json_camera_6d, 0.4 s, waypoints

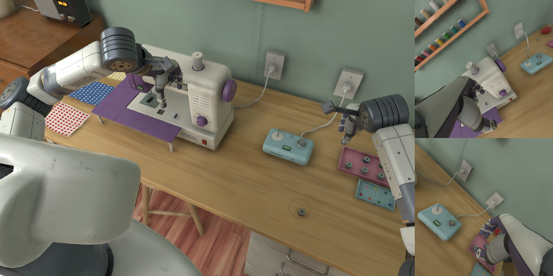R 385 -10 805, 5 63 78, 29 -75 59, 28, tips 15 25 125, 23 69 126, 6 69 126, -10 40 66, -21 39 60. L -97 -123 790, 11 65 75, -47 70 -54, 46, tips 15 -4 125, 15 -85 126, 6 -44 74, -10 -40 66, -21 -39 59. Camera 1604, -5 -63 -78
{"right": {"position": [0.385, -0.010, 0.805], "rotation": [-0.955, -0.198, 0.220, 0.292, -0.754, 0.589], "gripper": 0.028, "thumb": [0.015, 0.025, 0.125], "index": [0.023, 0.069, 0.126], "middle": [0.006, 0.069, 0.126], "ring": [-0.010, 0.040, 0.066], "little": [-0.021, 0.039, 0.060]}, "left": {"position": [-0.097, -0.123, 0.790], "rotation": [0.877, 0.288, -0.385, -0.467, 0.700, -0.540], "gripper": 0.046, "thumb": [0.015, -0.004, 0.125], "index": [0.015, -0.085, 0.126], "middle": [0.006, -0.044, 0.074], "ring": [-0.010, -0.040, 0.066], "little": [-0.021, -0.039, 0.059]}}

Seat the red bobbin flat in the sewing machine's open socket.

{"right": {"position": [0.385, -0.010, 0.805], "rotation": [-0.955, -0.198, 0.220, 0.292, -0.754, 0.589], "gripper": 0.028, "thumb": [0.015, 0.026, 0.125], "index": [0.023, 0.069, 0.126], "middle": [0.006, 0.069, 0.126], "ring": [-0.010, 0.040, 0.066], "little": [-0.021, 0.039, 0.059]}, "left": {"position": [-0.009, -0.063, 0.783], "rotation": [0.837, 0.210, -0.506, -0.496, 0.683, -0.537], "gripper": 0.027, "thumb": [0.015, -0.018, 0.125], "index": [0.015, -0.074, 0.126], "middle": [0.006, -0.044, 0.074], "ring": [-0.010, -0.040, 0.067], "little": [-0.021, -0.039, 0.060]}}
